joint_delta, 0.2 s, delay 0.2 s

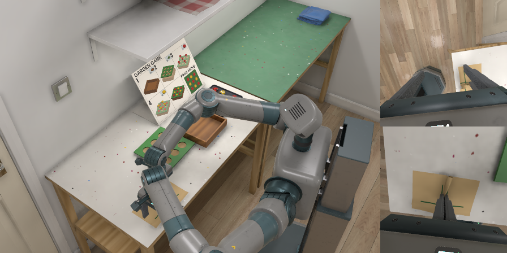R joints 103 -14 -100 71 -74 82 -84, 549 224 30, 0 0 -100, -24 -97 0, 2. L joints -24 115 40 119 117 -90 -61, 447 412 172, 0 0 -100, 97 -24 0, 128. Torso joints 504. Base. Camera 26 1073 1390, 29 -66 -69, -92 -39 -2

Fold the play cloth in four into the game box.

R554500546470539559480498 L500500500501499500500500 B500500500
